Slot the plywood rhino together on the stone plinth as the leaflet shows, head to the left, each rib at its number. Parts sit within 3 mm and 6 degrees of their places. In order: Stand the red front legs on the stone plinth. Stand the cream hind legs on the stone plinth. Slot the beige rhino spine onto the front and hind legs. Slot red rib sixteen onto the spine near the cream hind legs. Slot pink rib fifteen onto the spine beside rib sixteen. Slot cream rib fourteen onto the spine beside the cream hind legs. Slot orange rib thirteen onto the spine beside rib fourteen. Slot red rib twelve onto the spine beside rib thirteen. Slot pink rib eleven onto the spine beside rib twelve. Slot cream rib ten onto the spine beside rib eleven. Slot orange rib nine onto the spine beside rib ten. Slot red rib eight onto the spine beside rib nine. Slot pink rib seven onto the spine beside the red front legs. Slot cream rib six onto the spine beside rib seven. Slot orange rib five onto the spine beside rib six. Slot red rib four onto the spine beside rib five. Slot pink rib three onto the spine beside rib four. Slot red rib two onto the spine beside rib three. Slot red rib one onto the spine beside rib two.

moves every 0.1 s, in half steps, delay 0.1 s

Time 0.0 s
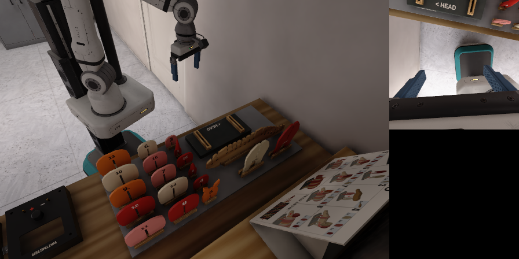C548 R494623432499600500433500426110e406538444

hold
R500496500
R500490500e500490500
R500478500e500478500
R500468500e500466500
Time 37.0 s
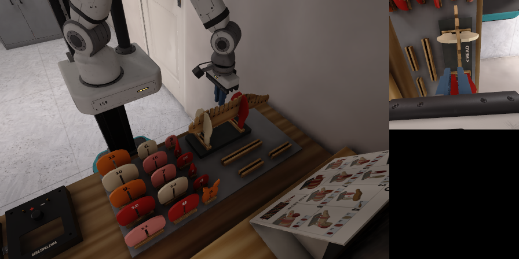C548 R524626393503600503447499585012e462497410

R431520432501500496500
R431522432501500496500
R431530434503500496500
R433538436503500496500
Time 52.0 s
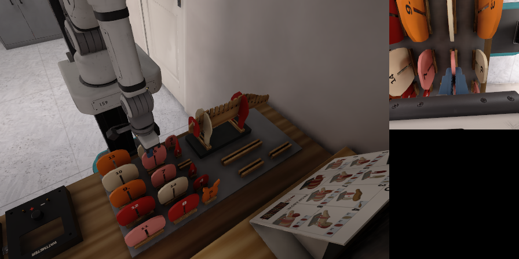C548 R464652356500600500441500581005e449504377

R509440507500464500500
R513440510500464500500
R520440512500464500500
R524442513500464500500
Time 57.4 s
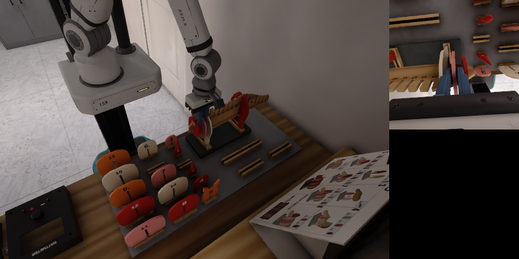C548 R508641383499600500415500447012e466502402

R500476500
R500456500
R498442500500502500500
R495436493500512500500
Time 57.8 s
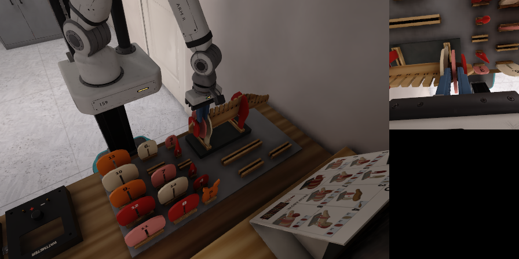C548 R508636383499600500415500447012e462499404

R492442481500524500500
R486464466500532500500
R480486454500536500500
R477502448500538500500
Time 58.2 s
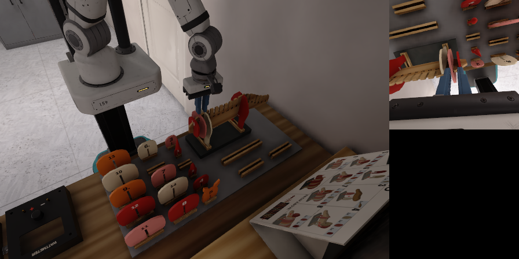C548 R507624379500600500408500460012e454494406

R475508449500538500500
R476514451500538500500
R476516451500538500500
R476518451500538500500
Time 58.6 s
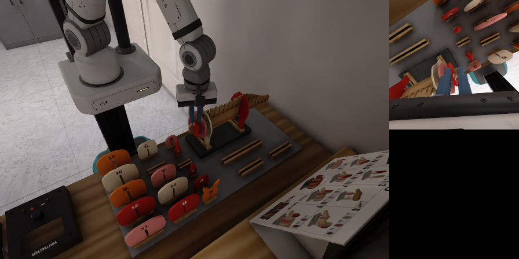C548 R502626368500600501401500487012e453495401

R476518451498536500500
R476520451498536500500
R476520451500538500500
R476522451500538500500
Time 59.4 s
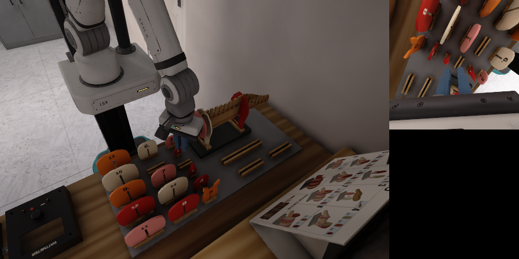C548 R492634347500600501409500542012e453501386

R476524453498536502500
R476524453498536500500
R476524453500538500500
R478524456500536500500
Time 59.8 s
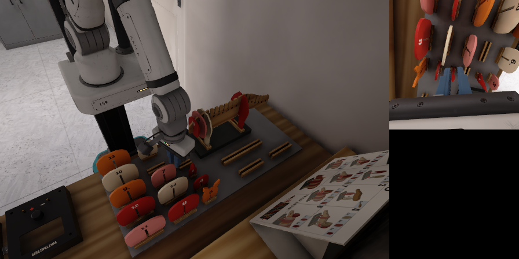C548 R487640337499600501424499565012e453505378

R481524460500534500500
R486522468498528500500
R489522477500520500500
R495520489500512500500
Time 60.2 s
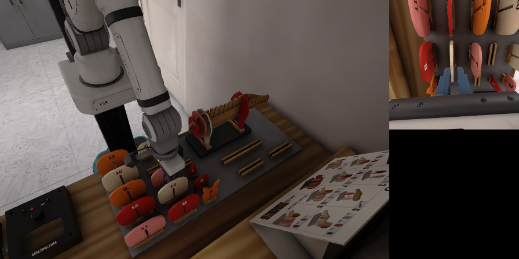C548 R483644329500600501441499581012e452510371

R498518496
R500510502
hold
hold
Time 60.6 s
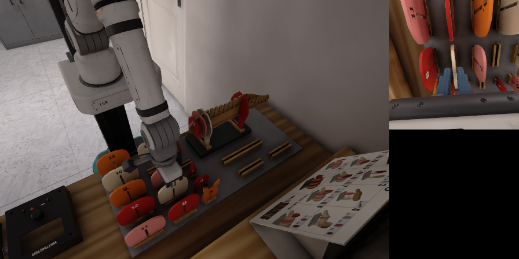C548 R482648327499600501447499585012e453512369

hold
R500506500500500500512
R500516500
R500524500
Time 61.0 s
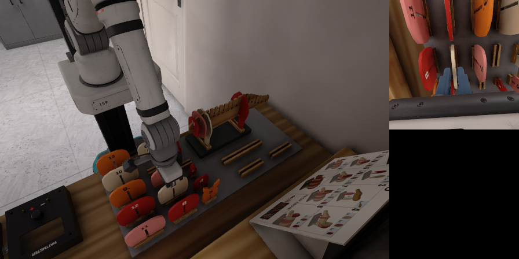C548 R482649327499600501447499585017e453512369

R500528500
R500528500
R498526500
R498520500
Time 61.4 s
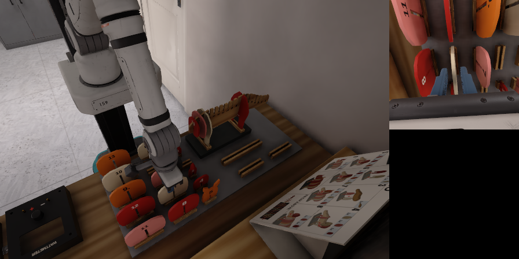C548 R482655327499600501447498585024e455516366

R500512500
hold
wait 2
R500500500500500500476
hold
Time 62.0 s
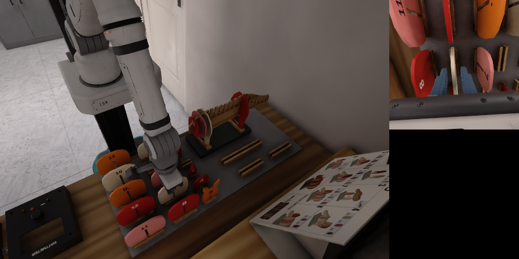C548 R482657327499600501447499585024e456518365

hold
hold
hold
hold
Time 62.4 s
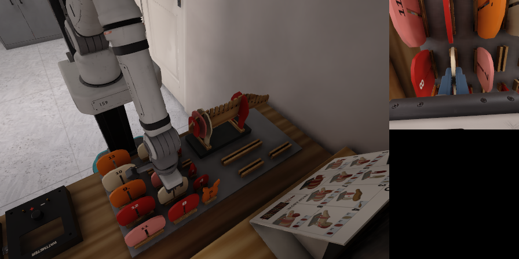C548 R482657327499600501447499585006e456518364

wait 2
R500496500
R500488500
R500478500
R498466502500498500500
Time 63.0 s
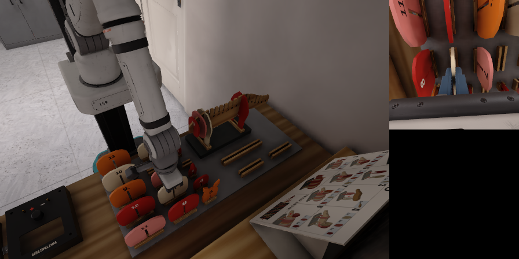C548 R482656327499600501447499585005e456517365

R500454502500490500500
R502446504500480500500
R505440509500472500500
R508434517500468500500
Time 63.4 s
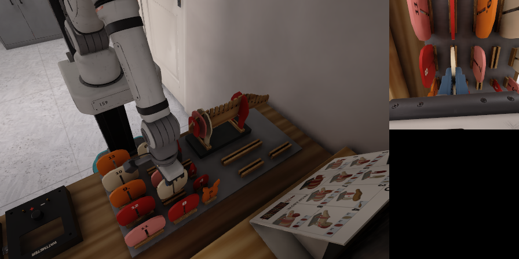C548 R482646328499600501439499579005e453512369

R513430525500466500500
R518432532500464500500
R523436539500462500500
R528442547502462500500
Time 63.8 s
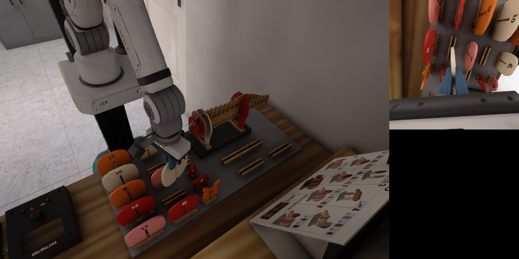C548 R486632333499600501420499561005e449503379

R531446551502462500500
R531452553500464500500
R531456557500464500500
R534460558500464500500
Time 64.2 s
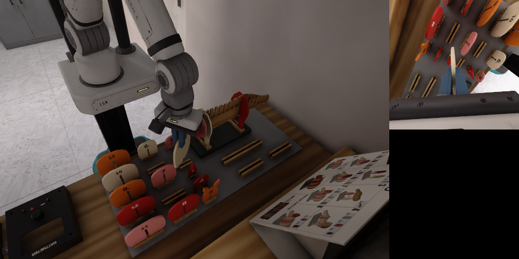C548 R491622343499600501408499540005e447497390

R536464560500462500500
R536466560502462500500
R536468562502462500500
R536470562500464500500
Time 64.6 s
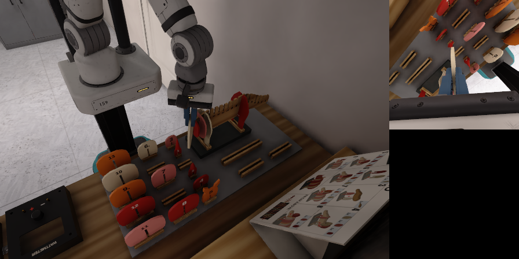C548 R499613357499600501400499509005e446493399

R536472564500464500500
R536474564502464500500
R538476564502462500500
R538478564500462500500
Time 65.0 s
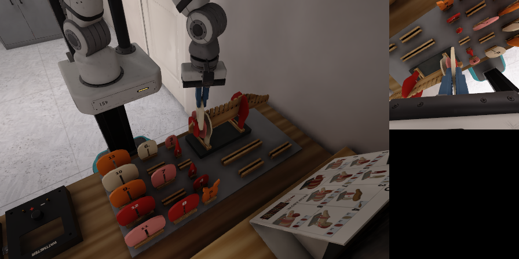C548 R507607370499600500402499482005e446490407

R536482564500464500500
R534486562500466500500
R531494553502470500500
R525506541502476500500
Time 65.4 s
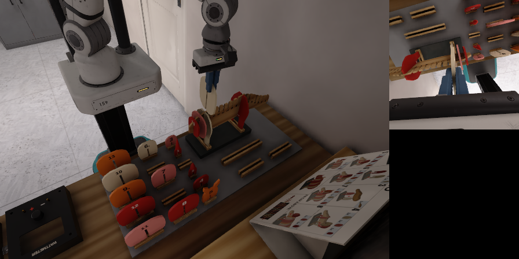C548 R515604384499600500410499457005e447490412

R515514526500484500500
R508516513500490500500
R502512504
hold
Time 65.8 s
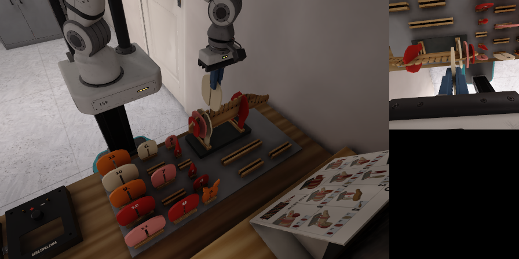C548 R518606389499600500415499448005e449491414

R500500498500500498500
hold
hold
R500502500
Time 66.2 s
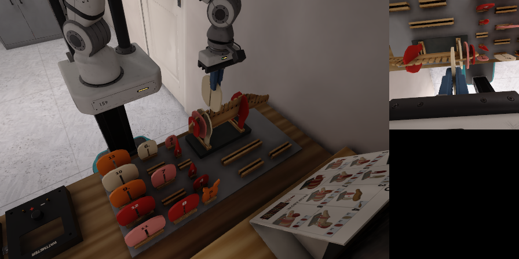C548 R518607388500600500415500447005e450491414

R500508500
R498518502
R500526502
R500534500
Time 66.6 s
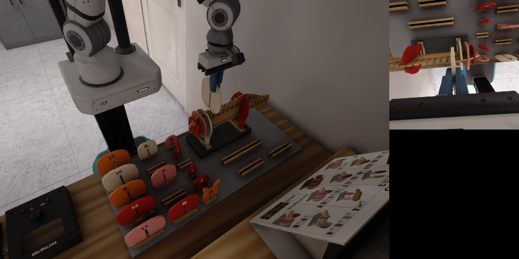C548 R518609388500600500415500447005e451491413

R500538500
R498536500
R500534500
R500538500
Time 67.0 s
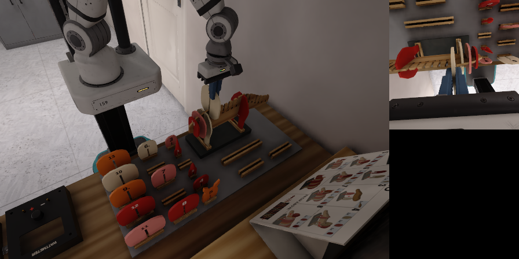C548 R517618389499600500415499447005e455493412

R500542500
R500546500
R500544500
R500540500
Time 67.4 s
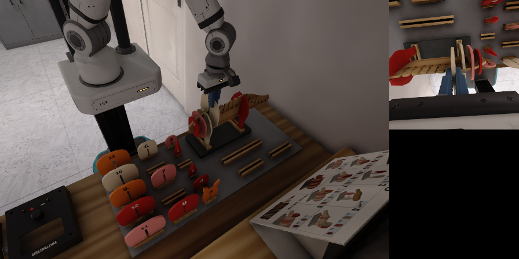C548 R518627389499600500415499447005e461497410

R500534500
R500532500
R500534500
R500530500
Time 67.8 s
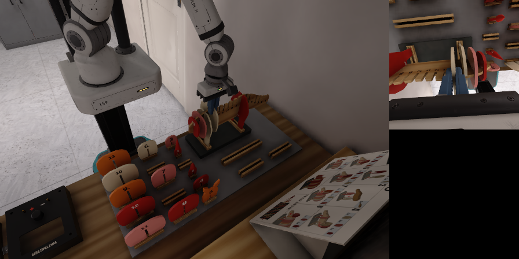C548 R518634389499600500415500447005e466500408

R500522500
R500510500
hold
hold
R500502500500500500510
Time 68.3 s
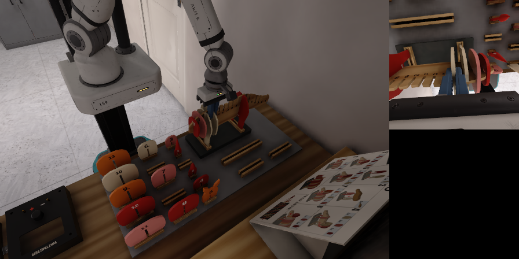C548 R518638388500600500415500447005e469503407

R500502500500500500507
hold
hold
R500494500
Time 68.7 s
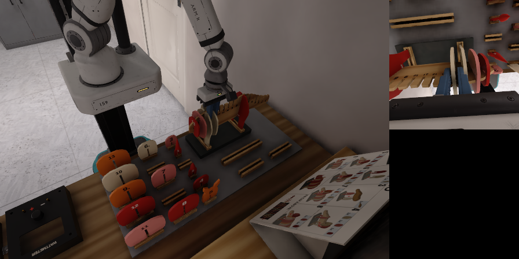C548 R518639388499600500415500447012e469503406

R498484500
R498468500
R498452500500502500500
R485446494500512500500
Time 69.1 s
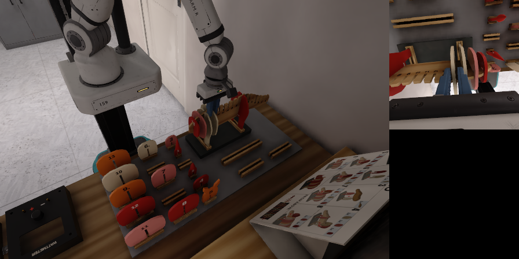C548 R517634388500600500415500447012e467501407

R462454485500524500500
R438470476500532500500
R426486471500536500500
R424496469500538500500
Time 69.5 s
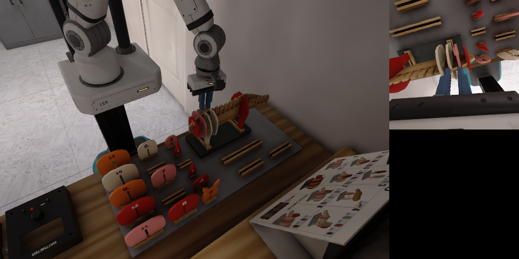C548 R508626385500600500407500464012e457495408

R422502470500538500500
R422506470500536500500
R422508470500536502500
R421510468500536502500
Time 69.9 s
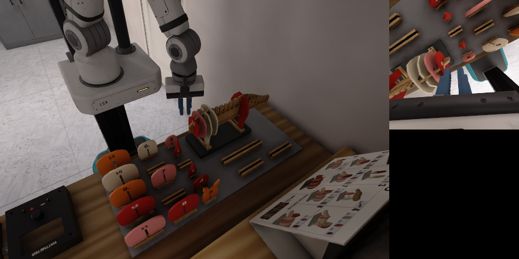C548 R492626378500600500400500490012e448491406

R421512468500536502500
R424514469500538500500
R424514469498538500500
R424514469498536500500
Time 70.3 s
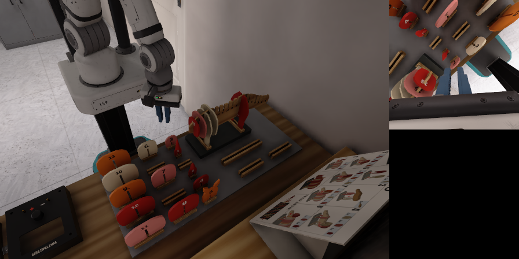C548 R475629372500600501402500518012e441490403

R422514470500536502500
R422516470500536502500
R423518467500536500500
R424518469500536500500
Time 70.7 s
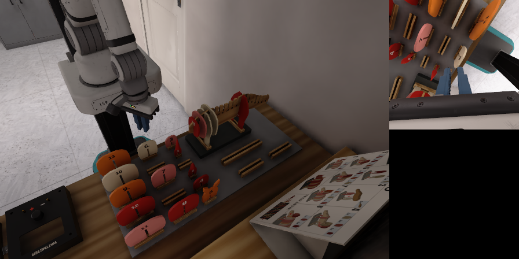C548 R459632365500600501410499544012e435490398

R424520469498536502500
R424522469498538502500
R424524469500538502500
R428526471500536500500
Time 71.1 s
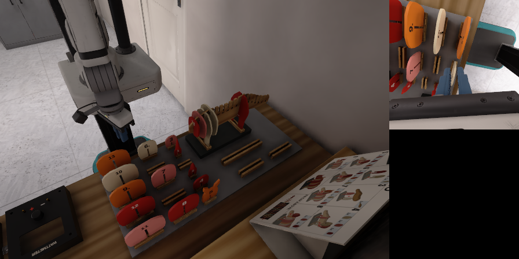C548 R443637359500600501425500567012e430491391

R434530474500532500500
R447534479500528502500
R464534484500524502500
R479532491498516502500
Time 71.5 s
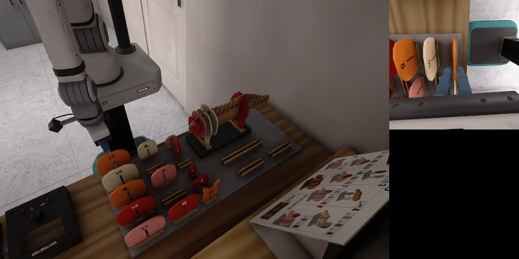C548 R430643354500600502443499582012e424495381

R492524497
R498514500500502500500
R500506500
hold
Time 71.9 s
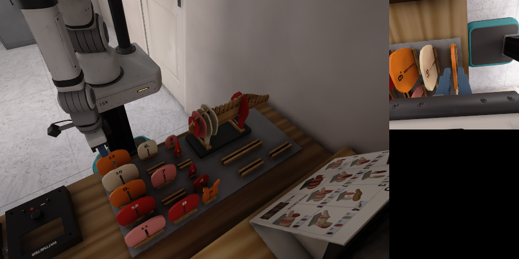C548 R428648353500600501447499585012e424499374

hold
hold
R500506500500500500512
R500514500
R500524500
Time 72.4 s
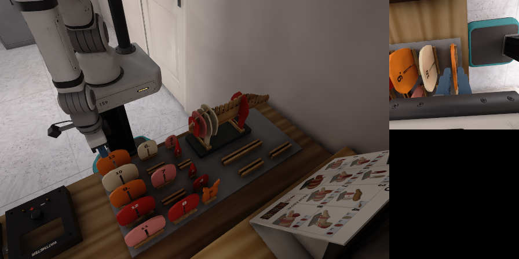C548 R428649353500600501447499585014e424499373

R500528500
R500530500
R500526500
R500518500
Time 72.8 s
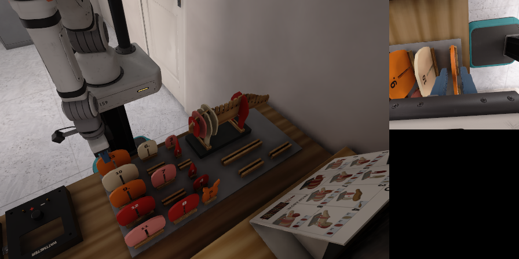C548 R428655353500600501447499585024e425504367

R500510500
R500504500
hold
R500500500
hold
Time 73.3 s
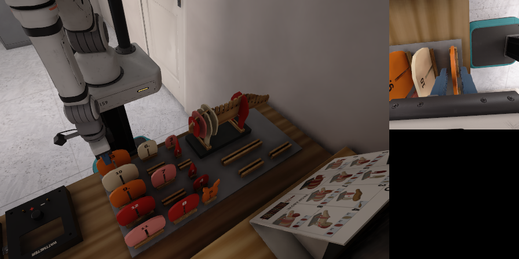C548 R428657353500600501447499585024e426506365

R500500500500500500476
hold
hold
hold
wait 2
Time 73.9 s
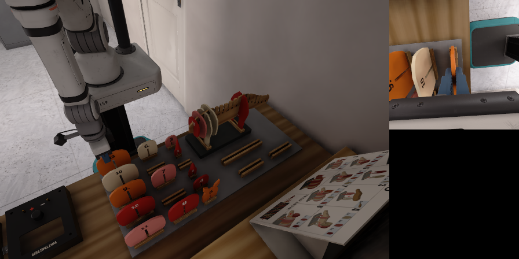C548 R428657353500600501447499585006e426506364

R500498500
R500492500
R500484500
R500470502500498500500
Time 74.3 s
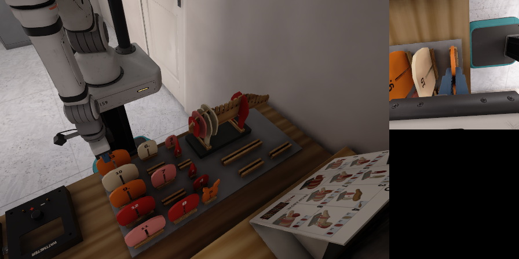C548 R428656353500600501447499585005e426506365

R502458502500494500500
R508444503500486500500
R519434508500478500500
R536426516500470500500
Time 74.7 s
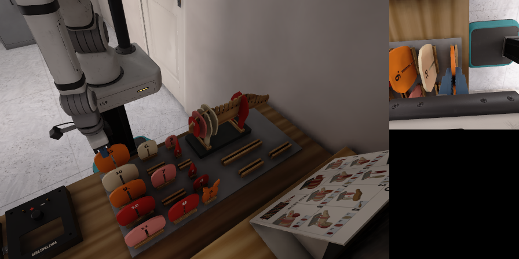C548 R429648353500600501443499582005e424499374

R551426524500466500500
R564430528500464500500
R572438529502462500500
R578444530502462500500
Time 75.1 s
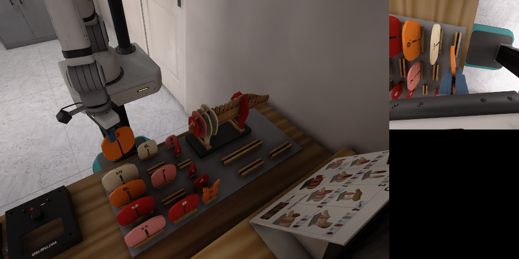C548 R439633357499600500425499566005e426489394

R581448532502464498500
R585452534500462498500
R587456533500462498500
R587460535502462500500
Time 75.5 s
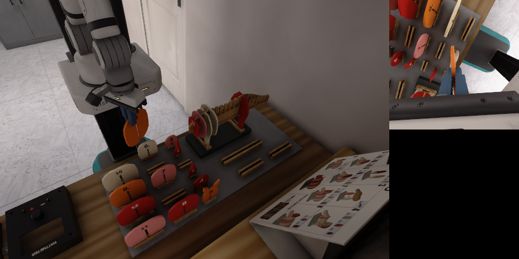C548 R456621364499600500410499543005e427486407

R587460535502464500500
R589462535502464498500
R591464535502462498500
R591468535500462500500
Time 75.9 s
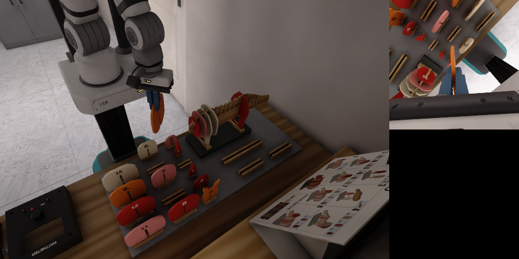C548 R474613372499600500401499517005e428485413

R591470537500462500500
R591470537502462498500
R591472537502464498500
R591476537500464500500
